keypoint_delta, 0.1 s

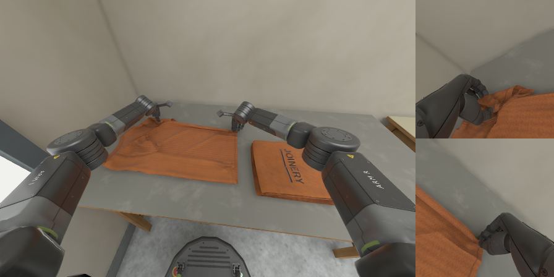R 150 544 582, 0 100 0, 11 0 99, 0, tips 15 39 125, 22 49 125, 4 50 125, -12 47 122, -27 49 109. L -296 517 659, -4 98 18, 26 18 -95, 31, tips 15 -25 124, 21 -70 125, 4 -72 125, -13 -72 122, -28 -74 109. Base. Head 2 44. Camera 577, 0 73 68, 100 0 0

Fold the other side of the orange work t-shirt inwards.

R500500500t504533484i496482492m501492496r500499500l500501500 L483502497497502513504492522t499503501i500498500m500501500r500500500l500500500 B500500500 E499500
